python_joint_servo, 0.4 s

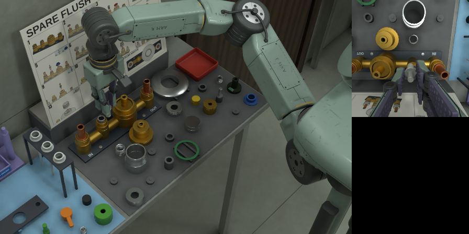R joints 22 112 -81 88 -68 100 -111, 696 230 149, -2 0 -100, -3 100 0, 18. Torso joints 570. Camera -94 815 1246, 45 -47 -76, -70 -72 4
arm.servo_j([0.378, 1.948, -1.408, 1.538, -1.180, 1.741, -1.944])
arm.gripper.move(0.018)
torso.move(0.570)

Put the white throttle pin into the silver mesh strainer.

arm.servo_j([0.337, 1.936, -1.436, 1.469, -1.215, 1.734, -1.983])
arm.gripper.move(0.016)
